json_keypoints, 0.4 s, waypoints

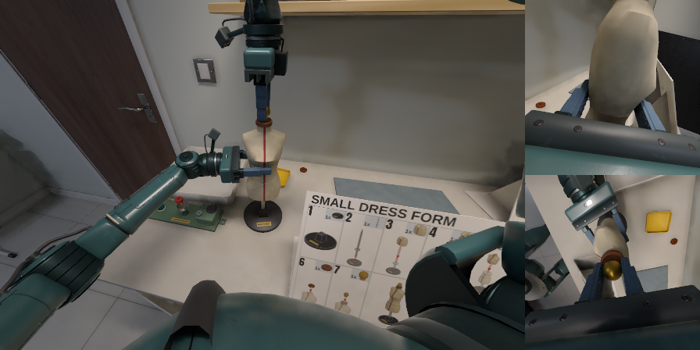R 489 -134 393, 0 -1 -100, 89 -46 0, 27. L 486 -140 250, -20 -98 -1, -98 20 0, 63. Base. Head -16 41. Camera 110 -23 548, 72 -21 -66, -28 -96 0
{"right": {"points": [489.0, -133.4, 513.1, 468.0, -123.1, 393.0, 510.1, -145.0, 393.1]}, "left": {"points": [510.1, -22.7, 251.3, 445.2, -131.7, 249.5, 526.4, -148.6, 249.8]}, "base": [0.0, 0.0, 0.000], "head": [-0.279, 0.720]}

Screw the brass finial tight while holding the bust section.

{"right": {"points": [488.9, -133.5, 513.1, 481.0, -128.0, 393.1, 496.8, -140.2, 393.1]}, "left": {"points": [509.8, -21.4, 251.4, 450.8, -132.2, 250.0, 523.1, -146.2, 250.2]}}
